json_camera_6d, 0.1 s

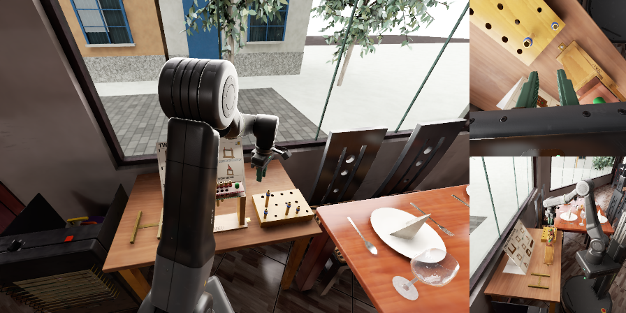R 108 81 758, 0 81 58, -54 49 -68, 25. Base. Camera 766, 0 -81 -59
{"arm": {"position": [0.108, 0.081, 0.758], "rotation": [0.841, 0.319, -0.437, -0.541, 0.490, -0.684], "gripper": 0.025}, "base": [0.000, 0.000, 0.000]}

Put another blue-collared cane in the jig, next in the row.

{"arm": {"position": [0.144, 0.096, 0.785], "rotation": [0.841, 0.317, -0.439, -0.541, 0.493, -0.681], "gripper": 0.025}, "base": [0.000, 0.000, 0.000]}
